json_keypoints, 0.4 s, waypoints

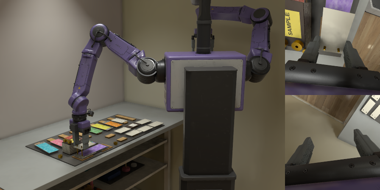R 483 -75 461, 0 0 -100, 0 100 0, 94. L 67 563 70, 0 0 -100, -63 -77 0, 55. Base. Camera -1448 280 678, 97 -1 -24, -1 -100 -1
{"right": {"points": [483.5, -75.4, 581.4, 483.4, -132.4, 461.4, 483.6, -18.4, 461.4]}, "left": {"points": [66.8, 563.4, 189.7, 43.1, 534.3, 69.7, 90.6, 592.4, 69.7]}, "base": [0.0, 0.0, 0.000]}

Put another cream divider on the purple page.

{"right": {"points": [483.5, -75.3, 581.4, 483.3, -132.3, 461.4, 483.6, -18.3, 461.4]}, "left": {"points": [67.0, 563.8, 177.2, 45.8, 537.8, 57.2, 88.3, 589.7, 57.2]}}
